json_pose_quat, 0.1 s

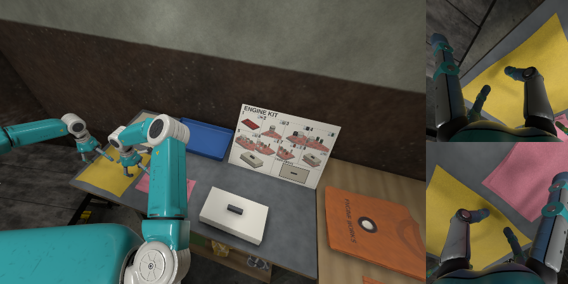R 496 -68 36, 0 1 -100, -88 48 0, 38, tips 0 -26 123, 96 0 108, 0 26 123, -96 0 109. L 589 138 37, 1 0 -100, 93 -36 1, 39, tips 0 26 123, 92 0 112, 0 -26 123, -96 0 108. Base. Camera -53 -357 782, 68 -8 -72, -9 -100 3
{"right": {"position": [0.496, -0.068, 0.036], "rotation": [0.001, -0.512, 0.859, 0.003], "gripper": 0.038, "thumb": [0.000, -0.026, 0.123], "index": [0.096, 0.000, 0.108], "middle": [0.000, 0.026, 0.123], "ring": [-0.096, 0.000, 0.109]}, "left": {"position": [0.589, 0.138, 0.037], "rotation": [0.002, 0.825, 0.566, 0.004], "gripper": 0.039, "thumb": [0.000, 0.026, 0.123], "index": [0.092, 0.000, 0.112], "middle": [0.000, -0.026, 0.123], "ring": [-0.096, 0.000, 0.108]}, "base": [0.000, 0.000, 0.000]}

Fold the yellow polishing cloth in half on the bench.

{"right": {"position": [0.495, -0.067, 0.032], "rotation": [0.001, -0.525, 0.851, 0.000], "index": [0.096, 0.000, 0.109]}, "left": {"position": [0.589, 0.140, 0.030], "rotation": [0.002, 0.841, 0.541, 0.004], "thumb": [0.000, 0.026, 0.124], "index": [0.095, 0.000, 0.109]}}
